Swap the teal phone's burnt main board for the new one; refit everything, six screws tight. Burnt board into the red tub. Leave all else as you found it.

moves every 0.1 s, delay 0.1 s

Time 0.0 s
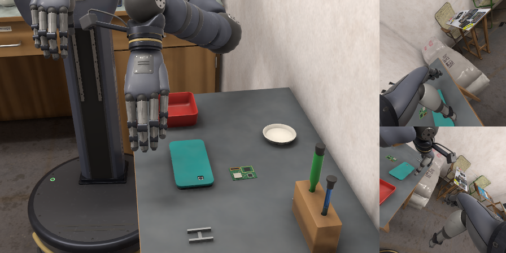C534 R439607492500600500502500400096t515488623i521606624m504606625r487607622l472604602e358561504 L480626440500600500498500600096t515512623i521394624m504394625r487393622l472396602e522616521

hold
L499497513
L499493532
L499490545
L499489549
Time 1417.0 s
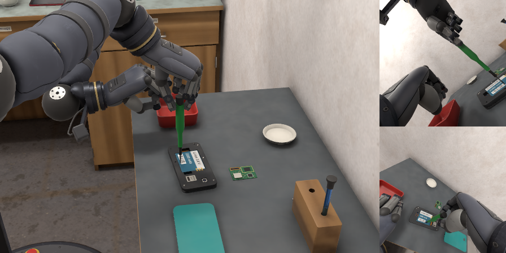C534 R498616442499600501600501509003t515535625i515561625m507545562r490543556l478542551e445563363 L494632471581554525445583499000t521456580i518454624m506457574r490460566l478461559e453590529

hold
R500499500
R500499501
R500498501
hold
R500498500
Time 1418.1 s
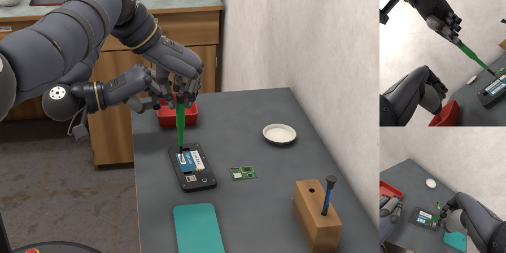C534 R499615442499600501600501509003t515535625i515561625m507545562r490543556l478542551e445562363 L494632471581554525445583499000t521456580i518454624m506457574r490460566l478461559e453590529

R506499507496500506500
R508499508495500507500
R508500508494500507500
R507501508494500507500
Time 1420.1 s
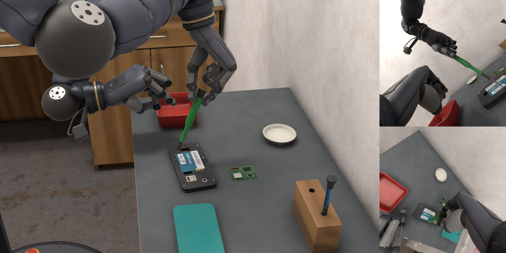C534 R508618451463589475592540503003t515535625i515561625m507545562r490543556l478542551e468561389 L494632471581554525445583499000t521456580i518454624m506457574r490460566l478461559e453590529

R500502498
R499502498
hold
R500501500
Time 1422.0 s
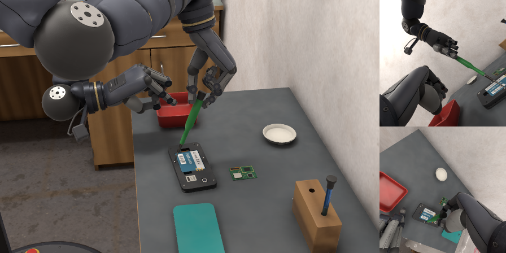C534 R508619451463589475592540503003t515535625i515561625m507545562r490543556l478542551e468562389 L494632471581554525445583499000t521456580i518454624m506457574r490460566l478461559e453590529

hold
hold
hold
R500499500
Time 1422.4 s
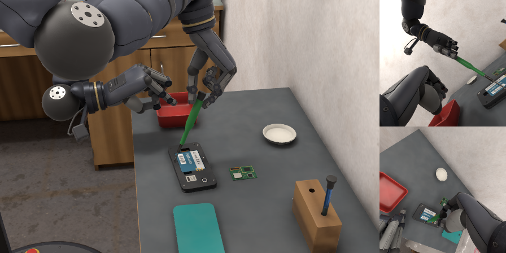C534 R508619451463589475592540503003t515535625i515561625m507545562r490543556l478542551e468562389 L494632471581554525445583499000t521456580i518454624m506457574r490460566l478461559e453590529

R501499500
hold
R501500501
hold
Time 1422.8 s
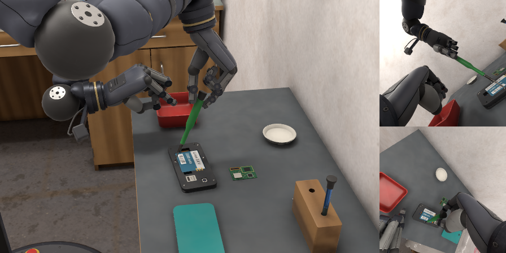C534 R508619451463589475592540503003t515535625i515561625m507545562r490543556l478542551e468562390 L494632471581554525445583499000t521456580i518454624m506457574r490460566l478461559e453590529

hold
hold
hold
R499500500
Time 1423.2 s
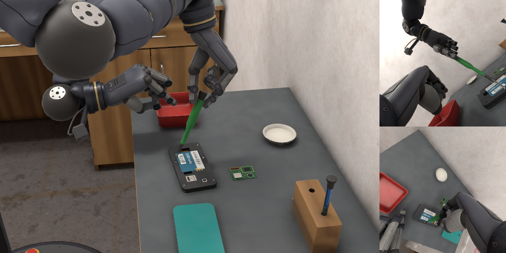C534 R508619451463589475592540503003t515535625i515561625m507545562r490543556l478542551e468562390 L494632471581554525445583499000t521456580i518454624m506457574r490460566l478461559e453590529

hold
hold
hold
hold
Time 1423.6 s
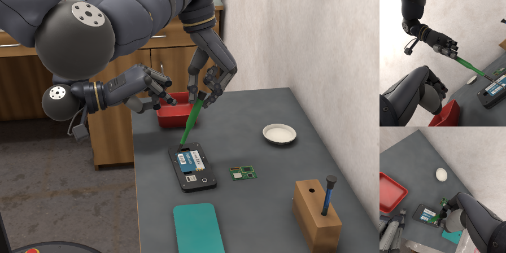C534 R508619451463589475592539503003t515535625i515561625m507545562r490543556l478542551e468562390 L494632471581554525445583499000t521456580i518454624m506457574r490460566l478461559e453590529

hold
hold
R499500500
hold
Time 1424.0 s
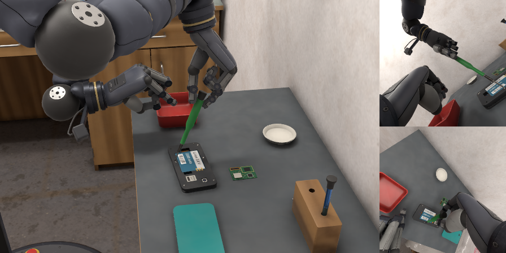C534 R508619451463589475592540503003t515535625i515561625m507545562r490543556l478542551e468562390 L494632471581554525445583499000t521456580i518454624m506457574r490460566l478461559e453590529

hold
hold
R500499500
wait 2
R499499500
R499500500
hold
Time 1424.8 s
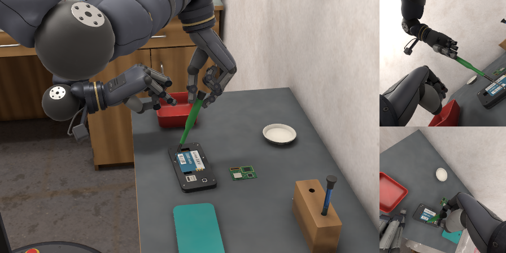C534 R507619451463589475592540503003t515535625i515561625m507545562r490543556l478542551e468562389 L494632471581554525445583499000t521456580i518454624m506457574r490460566l478461559e453590529

hold
hold
R500500500
hold
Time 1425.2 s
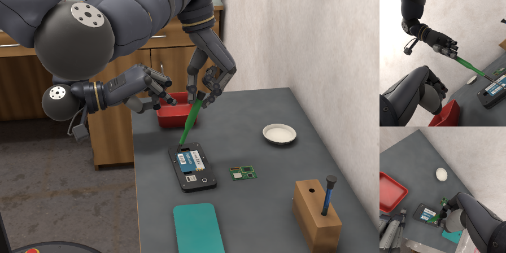C534 R507619451463589475592540503003t515535625i515561625m507545562r490543556l478542551e468562389 L494632471581554525445583499000t521456580i518454624m506457574r490460566l478461559e453590529

hold
R500500500
hold
hold
hold
